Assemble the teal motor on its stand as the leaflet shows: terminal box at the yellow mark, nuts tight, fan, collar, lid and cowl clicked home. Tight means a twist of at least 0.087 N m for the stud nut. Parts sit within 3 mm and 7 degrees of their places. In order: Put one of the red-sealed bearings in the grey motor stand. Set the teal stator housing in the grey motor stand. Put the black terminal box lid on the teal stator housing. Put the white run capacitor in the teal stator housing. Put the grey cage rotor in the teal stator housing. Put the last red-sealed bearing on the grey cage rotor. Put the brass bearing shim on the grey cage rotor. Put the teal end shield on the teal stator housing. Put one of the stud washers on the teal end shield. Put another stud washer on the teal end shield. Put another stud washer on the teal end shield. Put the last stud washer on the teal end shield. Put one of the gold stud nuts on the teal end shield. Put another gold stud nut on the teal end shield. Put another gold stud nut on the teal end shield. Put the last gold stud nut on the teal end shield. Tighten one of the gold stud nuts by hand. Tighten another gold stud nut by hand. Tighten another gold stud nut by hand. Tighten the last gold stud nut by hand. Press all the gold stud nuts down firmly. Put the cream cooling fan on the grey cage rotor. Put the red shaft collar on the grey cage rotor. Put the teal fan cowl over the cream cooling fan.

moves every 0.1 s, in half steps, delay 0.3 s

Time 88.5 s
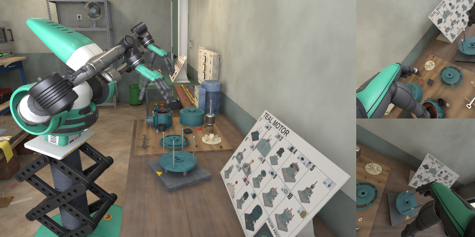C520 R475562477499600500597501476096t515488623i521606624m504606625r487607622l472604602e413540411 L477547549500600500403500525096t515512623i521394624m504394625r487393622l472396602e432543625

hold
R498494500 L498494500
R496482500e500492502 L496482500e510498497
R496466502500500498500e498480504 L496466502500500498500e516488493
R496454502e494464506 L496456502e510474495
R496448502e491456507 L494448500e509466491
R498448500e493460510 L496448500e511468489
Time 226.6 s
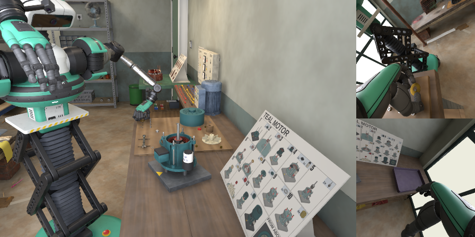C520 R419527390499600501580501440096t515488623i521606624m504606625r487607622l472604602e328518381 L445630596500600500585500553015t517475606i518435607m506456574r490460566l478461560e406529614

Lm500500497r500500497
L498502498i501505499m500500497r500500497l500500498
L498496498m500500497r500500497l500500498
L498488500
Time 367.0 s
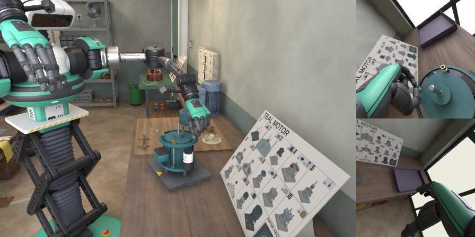C520 R419527390499600501580501440096t515488623i521606624m504606625r487607622l472604602e328517381 L515591453504600494462508592000t518464606i519444607m507455563r490457556l478458551e471530555

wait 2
Lt500497499i501503498
Lt500500501i500501500
Lt500501500i500499500
Lt500502500i500498500
Lt500503500i500497500
Lt500504501i499497500
Lt500503500i499497500m500500501
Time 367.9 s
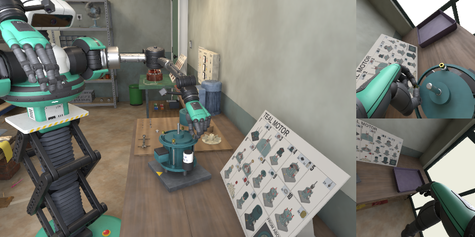C520 R419527390499600501580501440096t515488623i521606624m504606625r487607622l472604602e328517381 L515592453504600494462508592002t518465607i519443607m507455563r490457556l478458551e471531555

Lt500501500i499497500m500501505r500501502l500500503
L500486500m500502507r500502506l501502505
L500466500m500502508r500502504l501503505
L500452500m499500506r500502506l501502504
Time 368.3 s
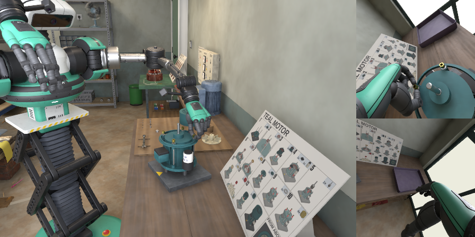C520 R419527390499600501580501440096t515488623i521606624m504606625r487607622l472604602e328517381 L515593453504600494462508592007t518469607i518440607m507455563r490457556l478458551e471531555

L500450500m499500504r500501505l500500502
L500462500l500500502
L498482500m500500502l500500502
Lr500500501
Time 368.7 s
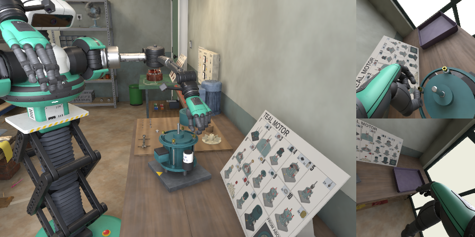C520 R419527390499600501580501440096t515488623i521606624m504606625r487607622l472604602e328517381 L516586453505600493462508592007t518469607i518437607m507457572r490459561l479461556e471530555

Lr500500501
hold
Lt503498501i499497503m500500501
Lt523488502i497478510m499499514r500501505l500500501
Lt541470495i501448507m498470546r498491535l500500516
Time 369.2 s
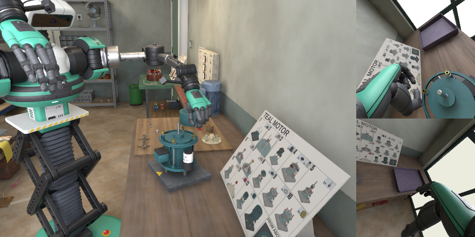C520 R419527390499600501580501440096t515488623i521606624m504606625r487607622l472604602e328517381 L515581453504600494462508592007t518469607i518437607m506457574r490460566l478461559e471528556

Lt544454483i504433492m497418544r493449554l492479541
Lt525446470i509447485m499398516r493405533l483436537
Lt498451468i509469482m500421487r494404498l481423514
Lt491470478r498440477l487437487
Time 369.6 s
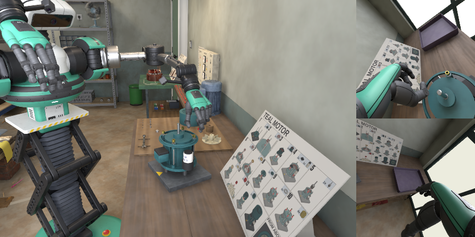C520 R419527390499600501580501440096t515488623i521606624m504606625r487607622l472604602e328517381 L515581453504600494462508592013t549452608i516402619m505447607r490460587l479462568e471528556

Lt492488491i502499499m501492494l496472484
Lt498506504i495522518m500521513r500504503l499492493
Lt495523513i491555529m499569515r502544521l502518512
Lt484537514i492581522m501598482r506589505l511562511
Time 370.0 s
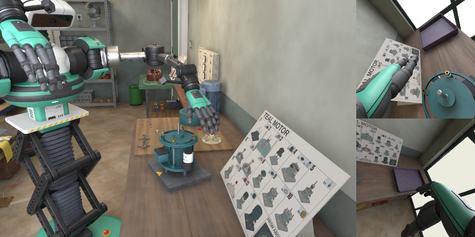C520 R419527390499600501580501440096t515488623i521606624m504606625r487607622l472604602e328517381 L515581453504600494462508592028t560398574i526359599m504353608r482358601l460383591e471528556

Lt470545504i497571508m502579455r507591466l517578483
L500498500t471537496m503537454r505559450l515560463
Lt478524494l510523464
Lt491510496i500506498m500501492
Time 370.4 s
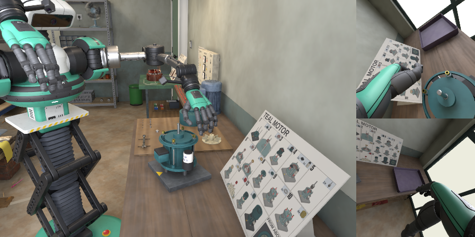C520 R419527390499600501580501440096t515488623i521606624m504606625r487607622l472604602e328517381 L515582453504600494462508592000t549424587i516423629m504438612r486423617l466420604e471528556

Lt497503498i500503499r500500494l501501494
L498500504500496500500t498502498l500500495e500492502
L495500510500490500500i500501500r500500497e497486510
L493500516500482500500e497492514
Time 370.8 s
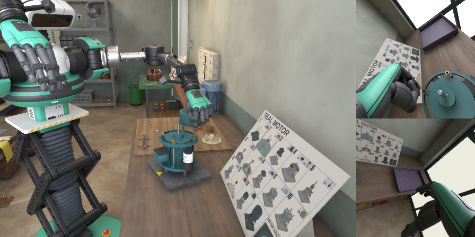C520 R419527390499600501580501440096t515488623i521606624m504606625r487607622l472604602e328517381 L515581453504600493462508592000t523454582i517451625m506456575r490460570l478461564e471528556

L491502521502474502500t499501500e495494520
L488506529504470502500e495492520
L486502529502468502500
L486504529502466502500
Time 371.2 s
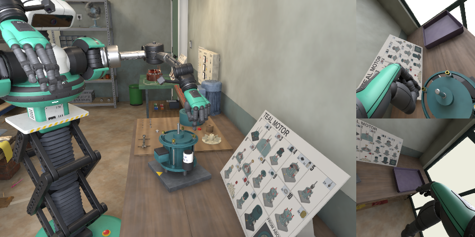C520 R419527390499600501580501440096t515488623i521606624m504606625r487607622l472604602e328517381 L514582456505600494453507588000t522455580i517452625m506456574r490460567l478461560e470526558

L488502529502466502500
L488504529504466502500
L486504529502464504500
L486504529502464504500
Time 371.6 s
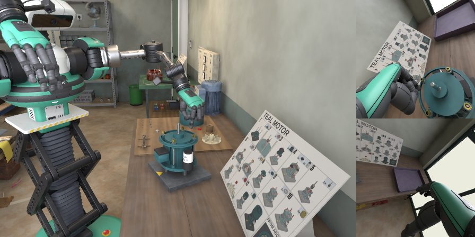C520 R419527390499600501580501440096t515488623i521606624m504606625r487607622l472604602e328518381 L512582462504600497432506573000t521456580i517453624m506456574r490460567l478461560e469525563

L488504529502466502500
L488504529502466502500
L486504531502466504500
L486502529502468504500e498490504
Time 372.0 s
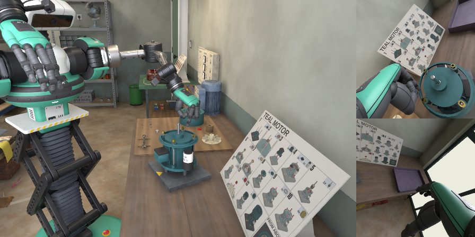C520 R419527390499600501580501440096t515488623i521606624m504606625r487607622l472604602e328518381 L509583469503600498415503553000t521456580i517453624m506456574r490460567l478461560e468525566

L488502527502468502500e500492498
L491510519502476502500
L495524510502488502500
L500520502
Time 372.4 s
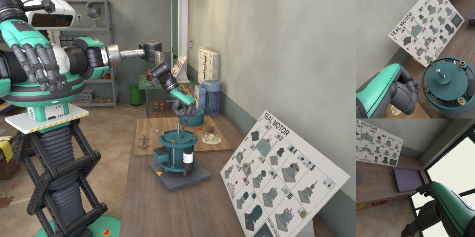C520 R419527390499600500580501440096t515488623i521606624m504606625r487607622l472604602e328517381 L506584475501600499404501530000t521456580i517453624m506456574r490460567l478461560e467525567

hold
hold
hold
hold
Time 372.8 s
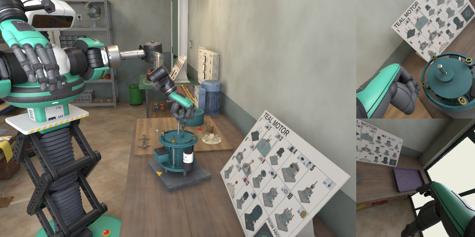C520 R419527390499600500580501440096t515488623i521606624m504606625r487607622l472604602e328518381 L505588477500600500402500521000t521456580i517453624m506456574r490460567l478461560e467526567

L501500486
L502500472
L500500468
L494500468
L486500469
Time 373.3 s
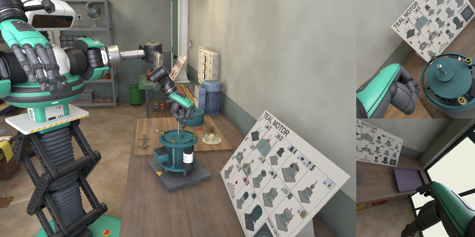C520 R419527390499600500580501440096t515488623i521606624m504606625r487607622l472604602e328518381 L505588476500600500402500522000t521456580i517453624m506456574r490460567l478461560e468526566

L479500481
L482498499i501504499
L491498517i500501500
L500500528
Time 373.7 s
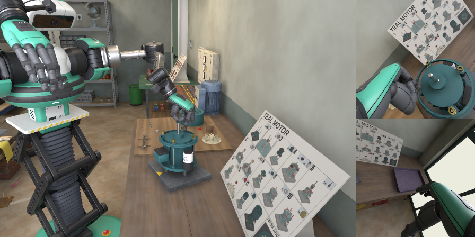C520 R420527390499600500580501440096t515488623i521606624m504606625r487607622l472604602e328518381 L505588470500600500402500521000t521456580i517449625m506456574r490460567l478461560e470526560

L506500530i500499500
L514500531
L517500521i499495502
L518500503i498493502
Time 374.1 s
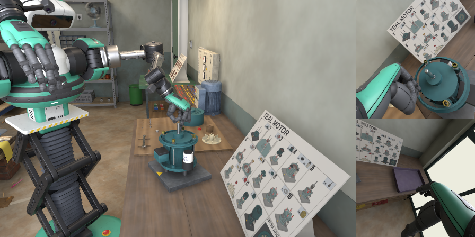C520 R419527390499600501580501440096t515488623i521606624m504606625r487607622l472604602e328518381 L502588471500600499402500522000t521456580i518455624m506456574r490460567l478461560e469526562

L511500485i499498501
L502500474i500498501e508490470
L492498467
L484498469
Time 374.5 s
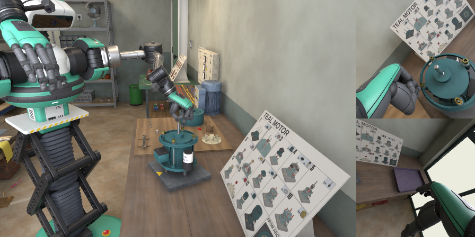C520 R419527390499600500580501440096t515488623i521606624m504606625r487607622l472604602e328518381 L505588476500600500402500521000t521456580i517453624m506456574r490460567l478461560e468527565

L479500479i501504499
L484500499i500504499
L491500517
L498500528i499500500
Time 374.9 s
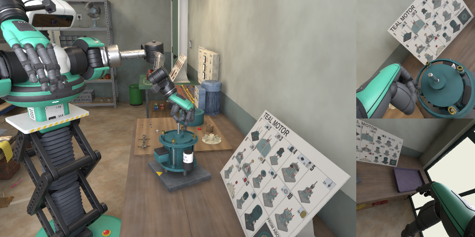C520 R420527390499600500580501440096t515488623i521606624m504606625r487607622l472604602e328518381 L504588470500600500402500521000t521456580i517449625m506456574r490460567l478461560e470525560

L506498530i500499500
L516498531
L517500521
L516502503i499496502
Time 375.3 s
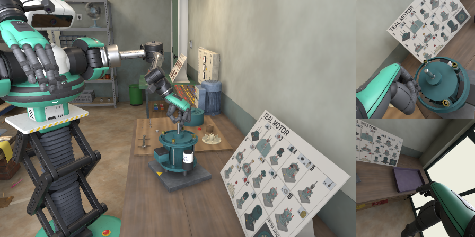C520 R419527390499600501580501440096t515488623i521606624m504606625r487607622l472604602e328518381 L502588471500600500402500522000t521456580i518455624m506456574r490460567l478461560e469526562

L511500485i500501500
L502498472i500501500
L492498469i500501500
L484498469
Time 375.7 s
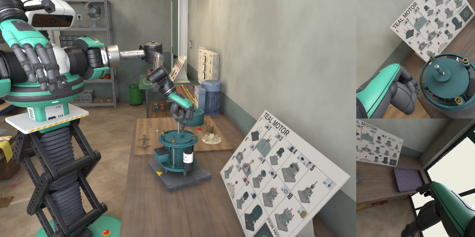C520 R419527390499600500580501440096t515488623i521606624m504606625r487607622l472604602e328518381 L505588476500600500402500521000t521456580i517452624m506456574r490460567l478461560e468526565

L479500479
L482500499i501504499
L489500517
L498500528i500499500e492492526
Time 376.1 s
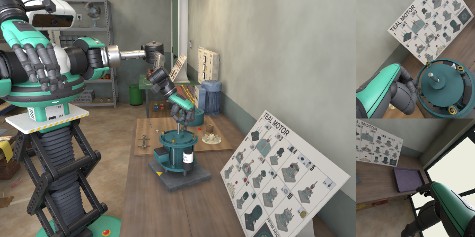C520 R420527390499600500580501440096t515488623i521606624m504606625r487607622l472604602e328518381 L505588470500600500402500521000t521456580i517449625m506456574r490460567l478461560e470526560

L506500530e492496524
L514500531i499497501
L517502521i499494502
L516498499i499495502
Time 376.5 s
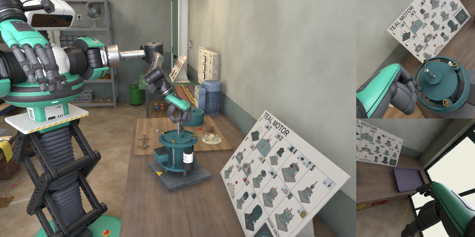C520 R419527390499600501580501440096t515488623i521606624m504606625r487607622l472604602e327517381 L502588471500600500402500522000t521456580i518455624m506456574r490460567l478461560e469525562

L509500483i500499500
L502498472i500501500
L494498470
L486498471
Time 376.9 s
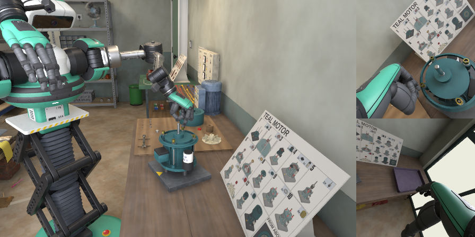C520 R420527390499600500580501440096t515488623i521606624m504606625r487607622l472604602e328518381 L505588476500600500402500521000t521456580i517452625m506456574r490460567l478461560e468526565

L481500481i501504499
L484500499i501505498
L491500517i500501500
L498500528
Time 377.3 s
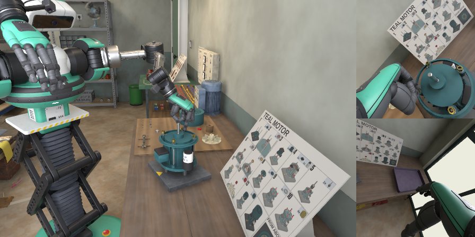C520 R420527390499600500580501440096t515488623i521606624m504606625r487607622l472604602e328518381 L505588470500600500402500521000t521456580i517449626m506456574r490460567l478461560e470526560

L504500530
L514500533
L517500523i499495502
L516500503i499494502
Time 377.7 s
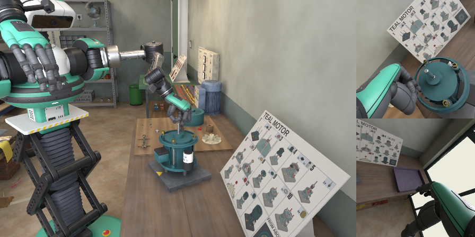C520 R419527390499600501580501440096t515488623i521606624m504606625r487607622l472604602e328518381 L502588471500600499402500522000t521456580i518454624m506456574r490460567l478461560e469526562

L511500483i500498501e505492482
L502500472i500501500e508490472
L494498468
L484500471
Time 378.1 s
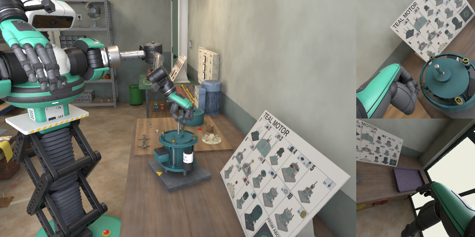C520 R419527390499600500580501440096t515488623i521606624m504606625r487607622l472604602e328518381 L505588476500600500402500521000t521456580i517452625m506456574r490460567l478461560e468527565

L479500481
L484500499i501504499
L491498515
L498498528i500499500
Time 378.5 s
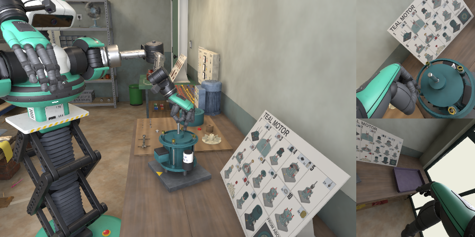C520 R420527390499600501580501440096t515488623i521606624m504606625r487607622l472604602e328518381 L504588470500600500402500521000t521456580i517449625m506456574r490460567l478461560e470525560

L504500530
L514500531i499497501
L517500521i499494502
L516500501i499495502
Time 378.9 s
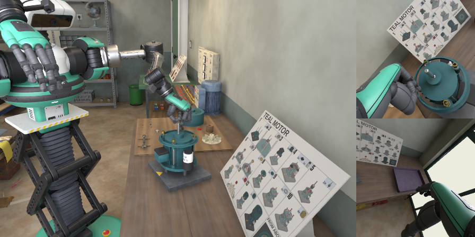C520 R419527390499600501580501440096t515488623i521606624m504606625r487607622l472604602e328518381 L502588471500600499402500522000t521456580i518455624m506456574r490460567l478461560e469526562

L509500483
L502500472i500501500
L494498470i500502500
L486498471
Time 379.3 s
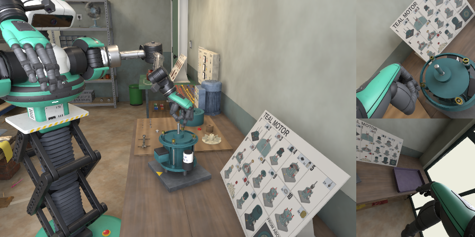C520 R419527390499600500580501440096t515488623i521606624m504606625r487607622l472604602e328518381 L505589476500600500402500521000t521456580i517452624m506456574r490460567l478461560e468526565

L481500481i501505498
L482500499i501505499e500496496
L489498515i500499500e495492514
L498498528i500499501
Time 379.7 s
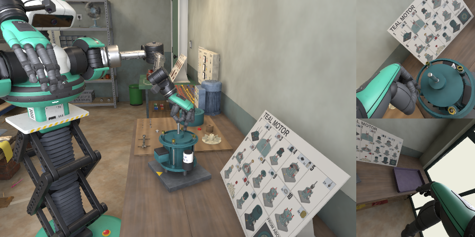C520 R420527390499600500580501440096t515488623i521606624m504606625r487607622l472604602e328518381 L505588470500600500402500521000t521456580i517449625m506456574r490460567l478461560e470526560

L506500530i499498501
L514502533
L517500523
L513500513i499495502
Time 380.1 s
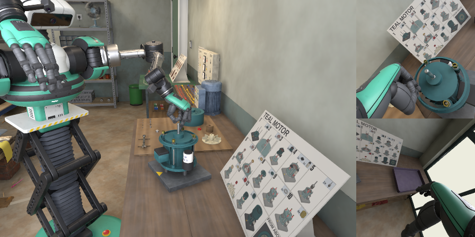C520 R419527390499600501580501440096t515488623i521606624m504606625r487607622l472604602e327517381 L502588471500600499402500522000t521456580i518455624m506456574r490460567l478461560e469525562

hold
hold
Li500501500
hold
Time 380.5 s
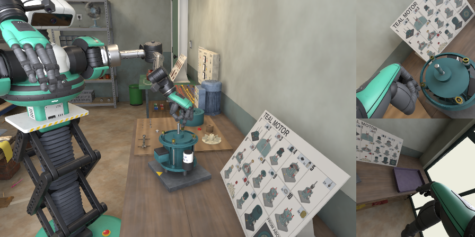C520 R420527390499600500580501440096t515488623i521606624m504606625r487607622l472604602e327517381 L504589477500600500402500522000t521456580i517452624m506456574r490460567l478461560e468526566

hold
L505500490
L505500478
L500498472
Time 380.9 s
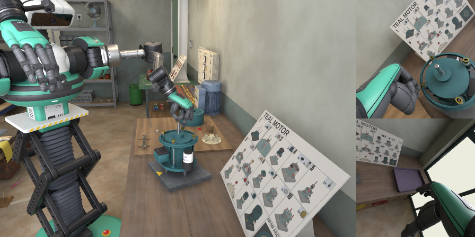C520 R419527390499600501580501440096t515488623i521606624m504606625r487607622l472604602e327517381 L504588476500600500402500521000t521456580i517452624m506456574r490460567l478461560e468526566

L494498468
L486498469i500502499
L479498479
L482498499i500503499
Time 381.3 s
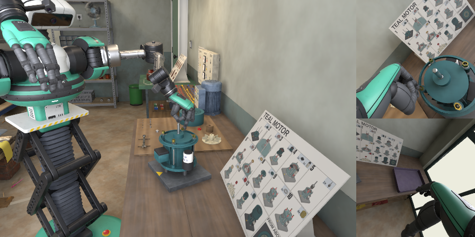C520 R420527390499600500580501440096t515488623i521606624m504606625r487607622l472604602e327517381 L506589474500600500402500521000t521456580i517449626m506456574r490460567l478461560e469526563

L491498517i500501500
L500500528
L506500530
L514500533
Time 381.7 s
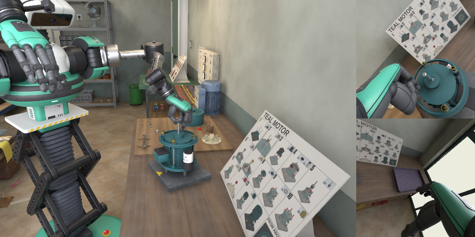C520 R419527390499600501580501440096t515488623i521606624m504606625r487607622l472604602e327517381 L502588469500600500402500521000t521456580i517451625m506456574r490460567l478461560e470526559

L519498523
L518500503
L509500483
L502500472e508488474
